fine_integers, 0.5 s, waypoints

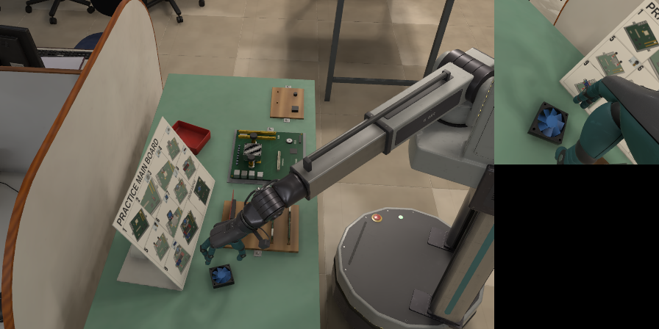R 501 703 67, 3 4 -100, 86 51 5, 73, tips 14 4 122, 24 91 122, 6 92 123, -9 31 78, -18 33 70. Base. Camera 96 1384 1228, 31 -63 -71, -90 -44 0
50135,70295,6731,15451,27279,836,7333,1444,364,12193,2410,9149,12245,629,9244,12259,-881,3134,7840,-1836,3254,6996,0,0,0

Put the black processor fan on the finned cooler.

49724,72524,3570,13094,28703,-465,7342,1445,345,12189,2412,9149,12259,613,9268,12261,-895,3141,7758,-1816,3237,6958,3,-4,-2
